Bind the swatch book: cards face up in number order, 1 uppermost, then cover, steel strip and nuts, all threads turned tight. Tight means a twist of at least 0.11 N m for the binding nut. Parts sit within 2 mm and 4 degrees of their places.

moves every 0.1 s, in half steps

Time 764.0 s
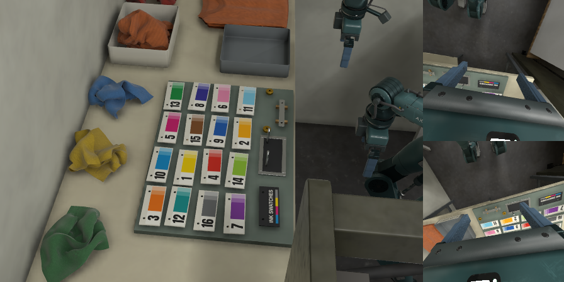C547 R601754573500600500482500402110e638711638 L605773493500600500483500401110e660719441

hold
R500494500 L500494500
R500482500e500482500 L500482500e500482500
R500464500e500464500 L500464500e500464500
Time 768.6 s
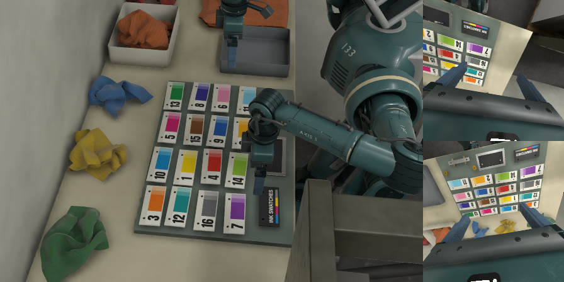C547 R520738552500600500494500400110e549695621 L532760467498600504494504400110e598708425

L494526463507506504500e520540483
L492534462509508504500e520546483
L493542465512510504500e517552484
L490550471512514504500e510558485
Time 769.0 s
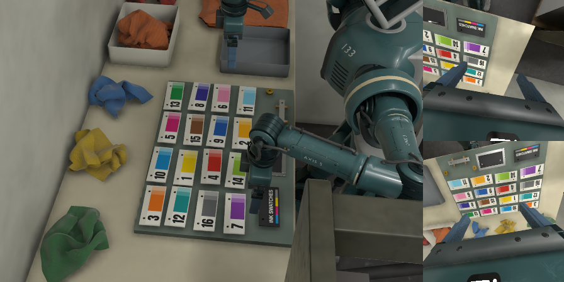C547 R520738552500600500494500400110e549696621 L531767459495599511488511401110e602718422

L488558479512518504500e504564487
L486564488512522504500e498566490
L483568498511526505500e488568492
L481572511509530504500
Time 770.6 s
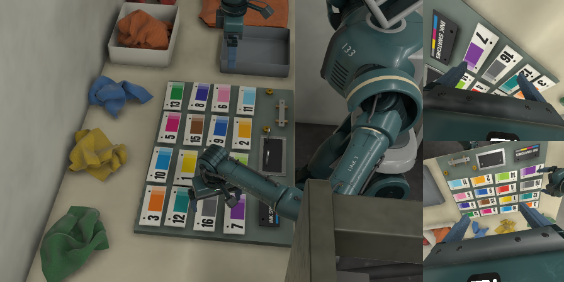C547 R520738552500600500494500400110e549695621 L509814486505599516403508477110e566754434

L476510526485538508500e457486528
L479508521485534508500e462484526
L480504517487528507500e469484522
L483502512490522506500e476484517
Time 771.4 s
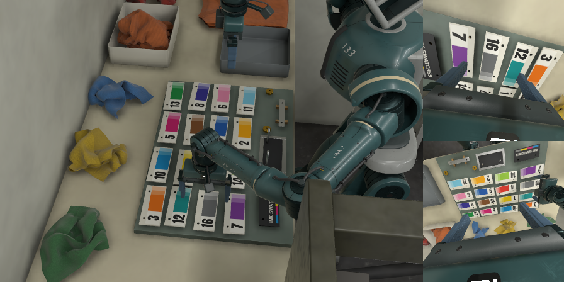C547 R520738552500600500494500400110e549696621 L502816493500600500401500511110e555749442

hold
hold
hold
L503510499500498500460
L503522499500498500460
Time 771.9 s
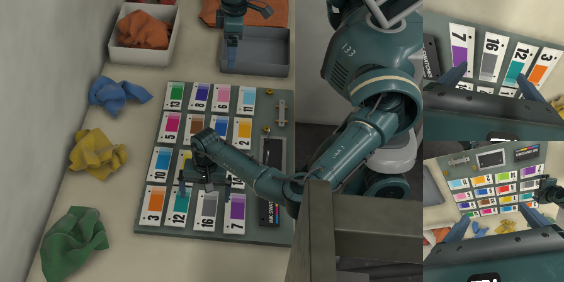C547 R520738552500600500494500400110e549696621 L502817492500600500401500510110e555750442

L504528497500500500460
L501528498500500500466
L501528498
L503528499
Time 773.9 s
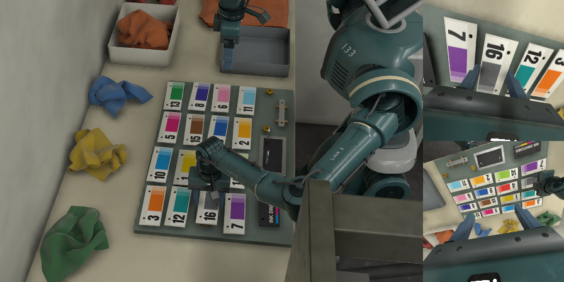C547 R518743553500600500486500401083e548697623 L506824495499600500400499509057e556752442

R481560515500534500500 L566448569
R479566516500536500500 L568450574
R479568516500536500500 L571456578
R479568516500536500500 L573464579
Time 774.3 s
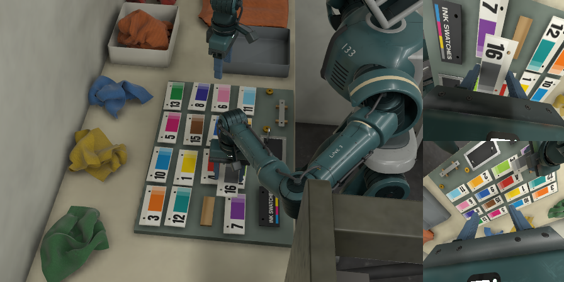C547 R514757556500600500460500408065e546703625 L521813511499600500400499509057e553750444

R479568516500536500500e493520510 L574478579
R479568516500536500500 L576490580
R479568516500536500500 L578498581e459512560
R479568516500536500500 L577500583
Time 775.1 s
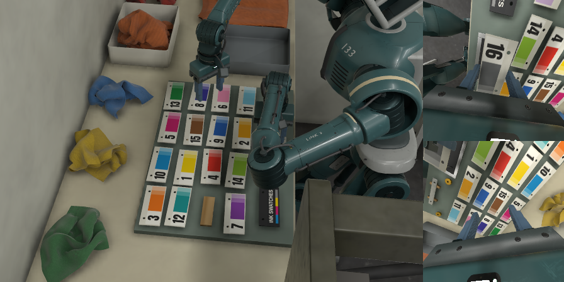C547 R505786563500600500419500442065e542715628 L552811544500600500400500510057e538757471

R479568514500536500500 L519508521
R479568514502536501500 L504506504
R479568516502536501500e491530491 L500504500
R479568516500536500500e493528492
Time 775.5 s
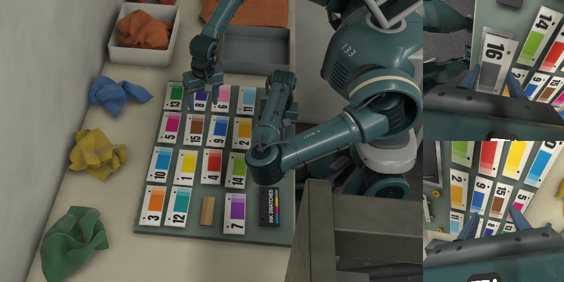C547 R500801567500600500406500466065e540722627 L554812546500600500400500509057e538759473

R479566516499536502500
R479566516499534502500
R479566516500534500500
R481562515500532500500
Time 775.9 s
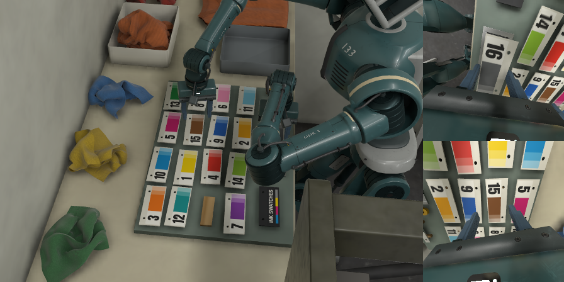C547 R495816570500600500400500492065e538730625 L554812546500600500400500510057e538759474

R486548511500526500500
R489532508500518500500
R494516504
hold
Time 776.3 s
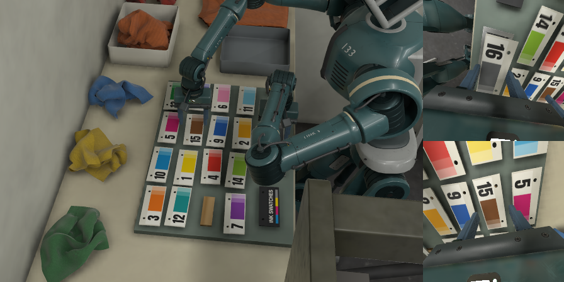C547 R493823572501600500400501506065e538735623 L554812546500600500400500510057e538759474

hold
hold
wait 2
L501506498
L503510499500498500500
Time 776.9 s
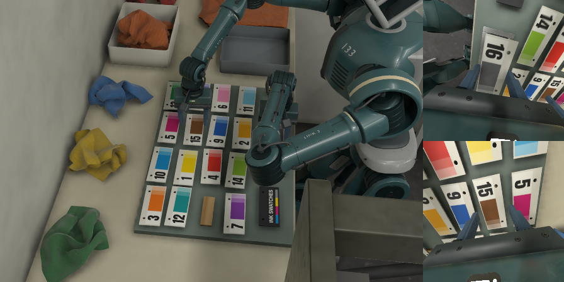C547 R493823572500600500400500506065e538735623 L554813546500600500400500509057e538759473

L503514499
L502514501
L500514500
L500514500
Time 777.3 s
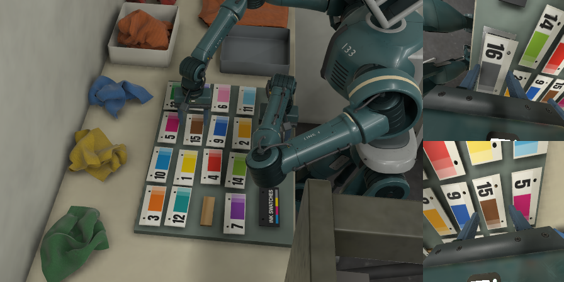C547 R493823572500600500400500506065e538735623 L555816546500600500400500509057e539761473

L500512500
L500510500
L503508499
hold
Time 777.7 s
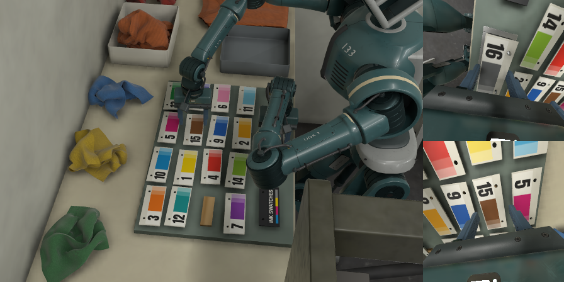C547 R493823572500600500400500506065e538735623 L555818546500600500400500509057e539762473

L500502500
L496502503
L497502501
L502502496
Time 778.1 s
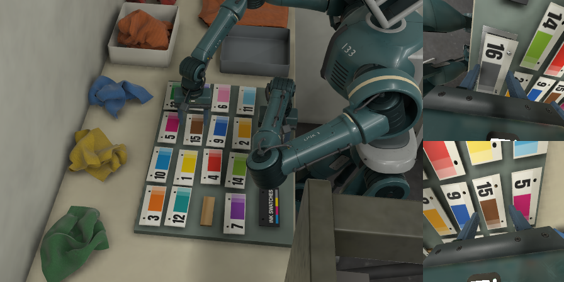C547 R493823572500600500400500506065e538735623 L555818546500600500400500509057e539762473

L504502497
L501502503
L498502504
L496502498
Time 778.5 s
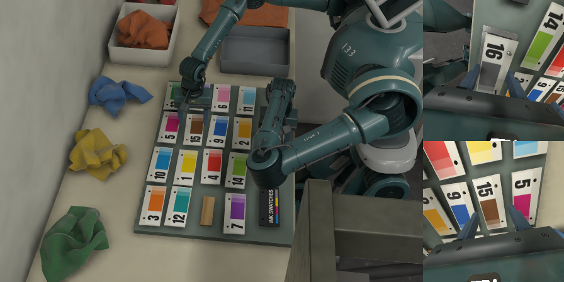C547 R493823572500600500400500506065e538735623 L555819546500600500400500509057e539762473

L499504497
hold
L502504501
hold
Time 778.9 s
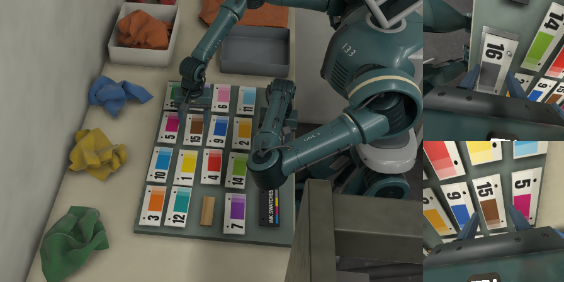C547 R493823572500600500400500506065e538735623 L555819546500600500400500509057e539763473

hold
hold
R502516496502504501500 L500524500
R503532495502506501500 L500546500
R503536495500504500500 L500552500
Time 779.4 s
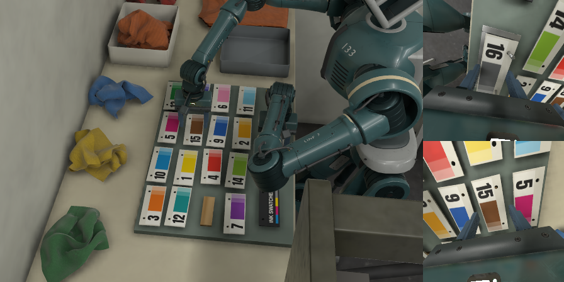C547 R493826571500600501400500508065e537737622 L555824546500600500400500508057e540765473

R501530498 L500544500
R500520500 L500528500
R502510501 L500512500
hold
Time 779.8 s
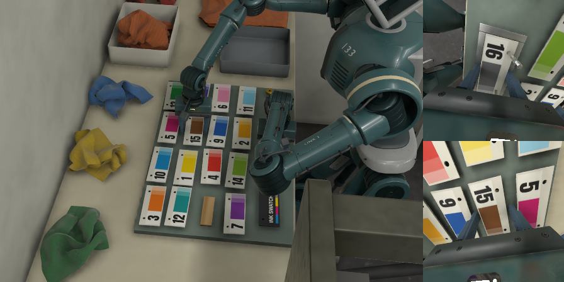C547 R494831571500600500400500509065e537740621 L555831546500600500400500509057e542768473

R500500500
hold
R500500500500500500487 L500500500500500500510
R500500500 L500500500500500500508
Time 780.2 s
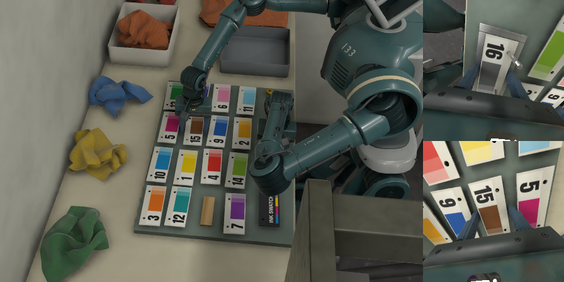C547 R494831571500600500400500509060e537740621 L555831546500600500400500509067e542768473

hold
hold
hold
hold
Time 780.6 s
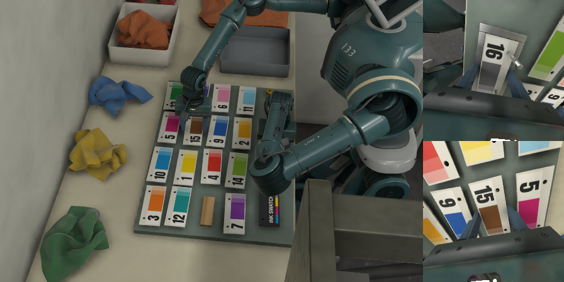C547 R494831571500600500400500509057e537740621 L555831546500600500400500508065e542768473

L500488500
L500470500
R502490501 L496444498
R503474499 L495420493
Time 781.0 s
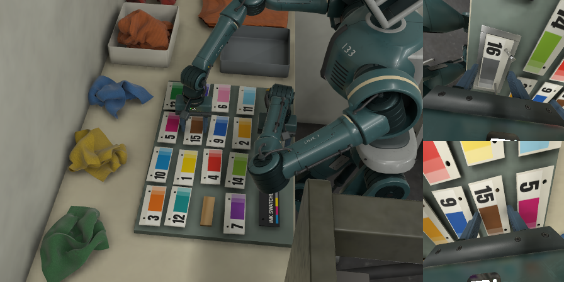C547 R494830571500600500400500509057e537739621 L554822546500600500400499508065e541765473

R521460490 L479422474
R552456477500502500500 L456448445498502499500
R575456466 L440480423
R586460462500502500500e505446503 L434502418500502500500
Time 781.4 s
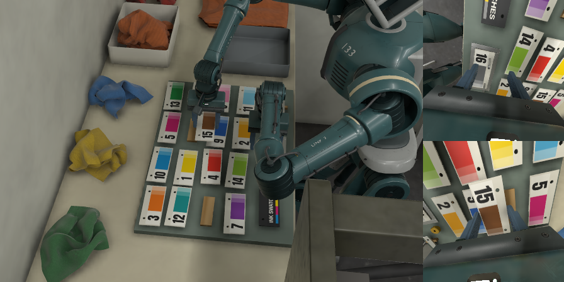C547 R505820566499600500400499509057e538731624 L545813533500600500400500510065e542757461

R588462463501504498500 L434518418500502500500
R588464461 L434526418500504500500
R588466461 L437532420
R591470460500502500500 L438536422498502499500
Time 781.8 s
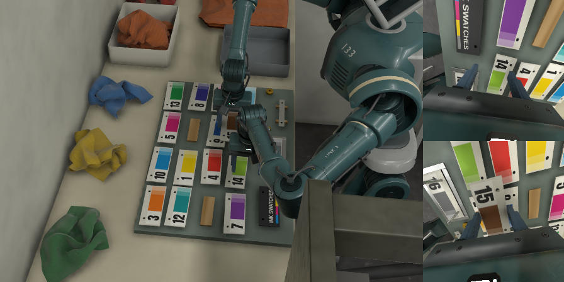C547 R524813557499600501401499511057e539721622 L531819516500600500401500512065e552754446

R591478460 L448532434498502499500e526490470
R592488459 L461524452500502500500
R590498458 L477514471
R589502460
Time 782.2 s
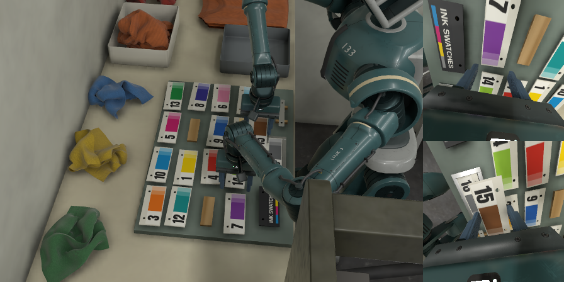C547 R544811549499600500401499512057e539716614 L524823507500600500401500513065e556753442

R574504468
R554506478e503496463
R531508487e502498474
R513508495
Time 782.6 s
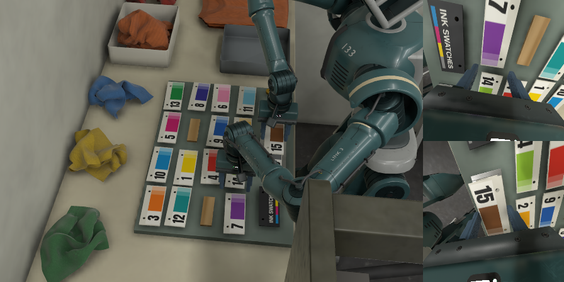C547 R555812544499600500401499512057e540715606 L524823507500600500401500513065e556753442

R503506499
hold
R498500499
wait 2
R500502500
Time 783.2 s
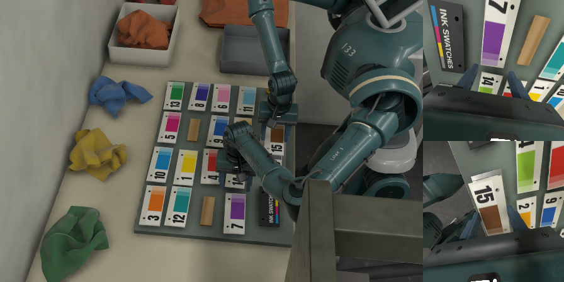C547 R555813544499600500401499512057e540716606 L524823507500600500401500513065e556753442

R502508501
R502512501
R502514501
R502514501
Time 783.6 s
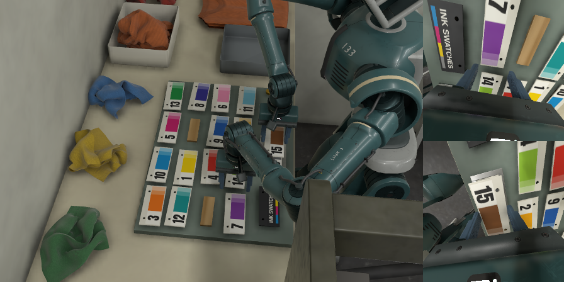C547 R555815544499600500401499512057e539717605 L524823507500600500401500513065e556753442

R502514501
R500514500
R500512500
R500508500
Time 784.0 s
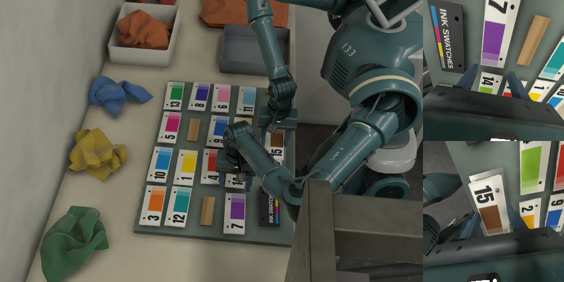C547 R555818544499600500401499512057e539719604 L524823507500600500401500513065e556753442

R502504501
R499502502
R497502501
R498502499
